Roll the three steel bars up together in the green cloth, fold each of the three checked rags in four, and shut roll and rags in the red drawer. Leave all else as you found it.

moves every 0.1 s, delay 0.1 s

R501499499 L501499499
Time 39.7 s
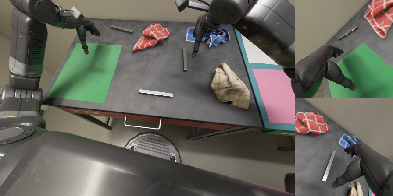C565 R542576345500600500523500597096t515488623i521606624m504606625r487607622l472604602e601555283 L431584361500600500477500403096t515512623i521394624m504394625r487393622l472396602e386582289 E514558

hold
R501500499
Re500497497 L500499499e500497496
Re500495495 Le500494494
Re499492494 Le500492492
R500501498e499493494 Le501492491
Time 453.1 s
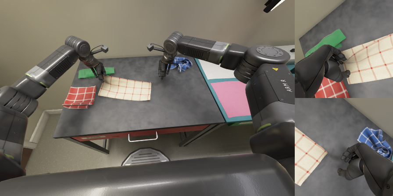C557 R518620370495591460494540591028t515525624i521568625m504568625r487568622l472570609e583554317 L431620364512591461510460409027t515474624i521432626m504432625r488432622l472429609e391572290 E495556

R500484497507492499500 L501484497507507502500
R500489498504495499500 L500489497504505502500
R500495499502497500500 L500494498502502501500
hold
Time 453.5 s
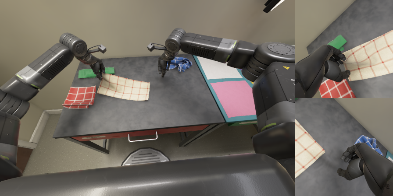C557 R518614370500595468484531594028t515525624i521568625m504568625r487568622l472570609e586551316 L430614363506595469501469405027t515474624i521432626m504432625r488432622l472429609e387571288 E495556

R501499499
hold
hold
L500501501
L499505503499501500500
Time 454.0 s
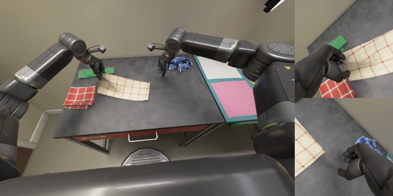C557 R518614370500595469483531594028t515525624i521568625m504568625r487568622l472570609e587551315 L430614363506595470501470405027t515474624i521432626m504432625r488432622l472429609e387570287 E495556

L497509506498502500500
L496512507497502500500
L496513508497502500500
L496513508498502500500
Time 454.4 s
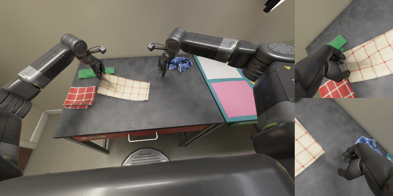C557 R518614370500595469483531594028t515525624i521568625m504568625r487568622l472570609e587551315 L429617365505594467499467405027t515474624i521432626m504432625r488432622l472429609e389571289 E495556

L496513509498502500500
L496512508498502500500
L497510506498502500500
L498506504
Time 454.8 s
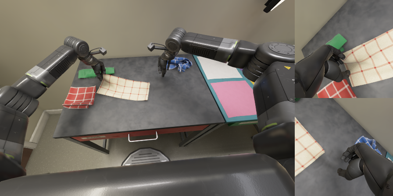C557 R518614370500595469483531594028t515525624i521568625m504568625r487568622l472570609e587551315 L428622369505593464497464407027t515474624i521432626m504432625r488432622l472429609e393572291 E495556

L499503502
hold
hold
hold
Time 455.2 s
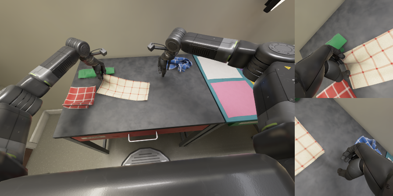C557 R518614370500595469483531594028t515525624i521568625m504568625r487568622l472570609e587551315 L427624370504593463496463407027t515474624i521432626m504432625r488432622l472429609e394573292 E495556

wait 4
L500498498t500501500i500498500m500501500
Lt500509502i499489502m500509494r500504497l500501500
Lt500522502i497476501m501522477r501519485l503514495
L500499499t500532499i495471499m502523461r502529463l506527482
Lt500529497i495474496m501512461r502522454l507530460
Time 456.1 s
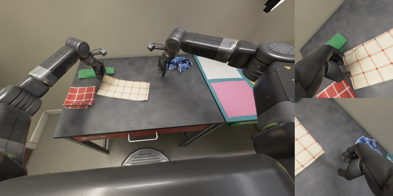C557 R518614370500595469483531594028t515525624i521568625m504568625r487568622l472570609e587551315 L427624370504593463496463407036t515483626i520421628m505443617r488439617l473433608e394573292 E495556

Li498485497m501504473r501508462l503517459
Li499493498m501500488l501505473
Lm501501495r500498494l500499488
Lr500500498
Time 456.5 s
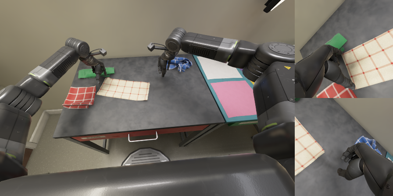C557 R518614370500595469483531594028t515525624i521568625m504568625r487568622l472570609e587551315 L427624370504593463496463407071t515511623i516395624m506456577r490460569l479462564e394573292 E495556

Lr500500498
hold
Li501500500m499499511r500501504
Li503500500m498491531r500500523l501503512
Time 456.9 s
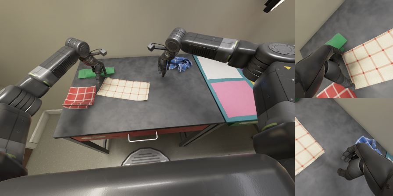C557 R518614370500595469483531594028t515525624i521568625m504568625r487568622l472570609e587551315 L427624370504593463496463407071t515512623i516394624m507456575r490460566l479461560e394573292 E495556

Li505500500m498462547r497477549l499490537
Lm498441538r497445551l493459547
Lm499447518r496435530l492437530
Lr500454507l494447507
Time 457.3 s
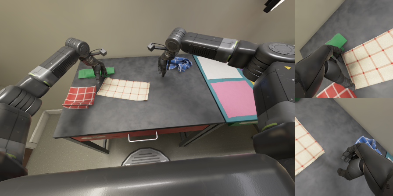C557 R518614370500595469483531594028t515525624i521568625m504568625r487568622l472570609e587551315 L427624370504593463496463407093t515512623i520395624m504412626r487426622l476440606e394573292 E495556

Lm500490499l499471494
Lr501494499l500489495
R498499497501499500500t500495500i500506500m500506500r500506500l500506500e497496502 L501497499500502500500t500495501i500511501m500507500r501505499l501513504
R494499494502496500500 L503495499501505500500t500490501i500516501m500512500r500511499l500509504
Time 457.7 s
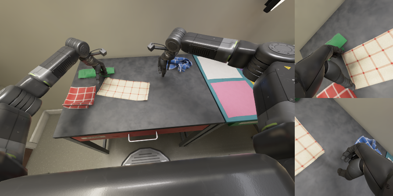C557 R518614370500595469483531594028t515525624i521568625m504568625r487568622l472570609e587551315 L427624370504593463496463407096t515512623i521395624m504394625r487394622l472398603e394573292 E495556

R489499489503492500500 L505493499503509500500t500487501i500515501m500512500r500511500l500509504
R485500485504488500500 L507491499504513499500t500487500i500513500m500512500r500511500l499506500
R482500483504486500500 L508490498505516499500t500488500i500513500m500512500r500512500l500510500
R480500483505485500500 L509490498505517499500t500488500i500513500m500512500r500512500l500510500
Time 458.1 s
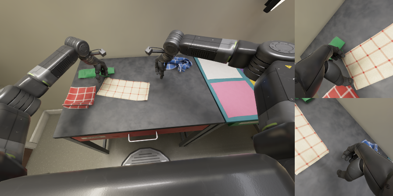C557 R514614366504596473473527592038t515521624i521573625m504574625r487574622l472576609e587550315 L428622370500594466484466407069t515497624i521415625m504410625r488409622l473415610e393572292 E495556

R480501484505485500500 L510491498505517499500t500488500i500505500m500512500r500512500l500503500
R480502484505485501500 L510492499505517498500t500489500i500505500m500511500r500511500l500504500e498497500
R480502484504485501500 L511493499505517498500t500496500m500505500r500505500
R480502485504486501500 L511494499505517499500t500497500m500503500r500504500
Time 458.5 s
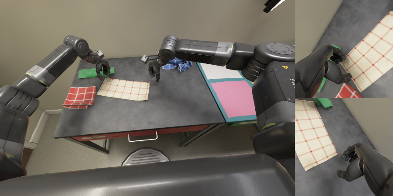C557 R507615361508598480455521587038t515521624i521574625m504574625r487574622l472576609e586551316 L432619370495596473463473411043t515483624i521424625m504425625r488424622l473422609e393572291 E495556

R479501486505486500500 L512495498505517499500t500500499i501500500
R480502487505486500500 L512496498505517499500t500495499i500502500m500502500
R480502487505485500500 L512497498505517498500t500499500i501500500m501500500
R480503487505485501500e492501503 L512497498505517499500t500495500i500503500m500501500
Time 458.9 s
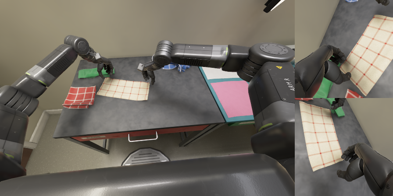C557 R499616356511599488440516578038t515521624i521574625m504574625r487574622l472576609e583552317 L436618370491598481443479420039t515480624i521426625m504426625r488426622l473424609e392572291 E495556

R479503488505485501500 L512498498505517499500t500500501i500500501
R480503490505486501500 L513498498505517499500i499500500
R479504491504486501500 L514499498504517498500i500499500
R480504491503487501500 L514499499503517497500m500499500
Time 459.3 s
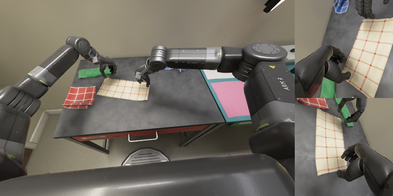C557 R491618353512599497425511566038t515521624i521574625m504574625r487574622l472576609e580553318 L440618370489599489427485434037t515480625i521427626m504427625r488426622l473424609e393573291 E495556

R480504492502488502500 L514501499503517497500
R480505492502488502500 L514502499503518497500
R480506492502488502500 L515504499503518497500
R479507492502488502500 L516504499502517497500
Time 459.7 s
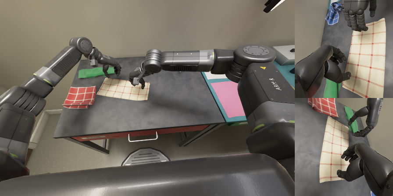C557 R483620350510599501416508553038t515521624i521574625m504574625r487574622l472576609e576555319 L446619370491600496413490452038t515480625i521427625m504426625r488426622l473424609e396574293 E495556

R480507493502488503500 L516506499502517497500
R479508494502488503500e485504503 L517507499502517497500
R479508494503488502500e484504503 L517509499502517497500
R479509494503489502500 L518510499503517498500
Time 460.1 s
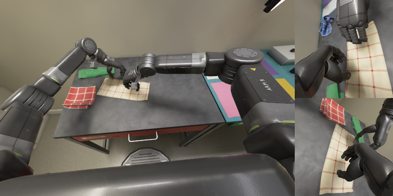C557 R475623348507600505408504539038t515520624i521574625m504574625r487574622l472576609e571558320 L452621370495600500404495472038t515480625i521427625m504426625r488426622l473424609e401576295 E495556

R479510494502488502500 L519511499503517498500
R479510495502488503500 L519511499503518497500
R480509496502488502500 L518511499502517497500
R481509496502490502500 L517511500502516497500
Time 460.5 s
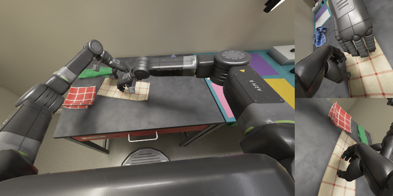C557 R467627346503600509403501524038t515520624i521574625m504574625r487574622l472576609e564560321 L459626371499600504400499495038t515480625i521427625m504426625r488426622l473424609e408578298 E495556

R484508497502491502500 L515510500502513498500
R488506498501493502500 L513507499502510499500
R493503499501496501500 L508504499501506499500
hold
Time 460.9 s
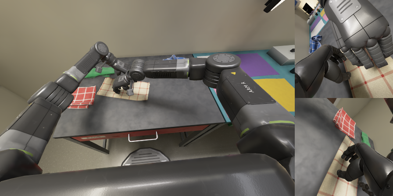C557 R461630346500599510401498513038t515520624i521574625m504574625r487574622l472576609e559564321 L464630371502600507401501511038t515480625i521427625m504426625r488426622l473424609e415579301 E495556

R499500498 L501500499
R500499499
hold
R501499499
R501502499 L500502499
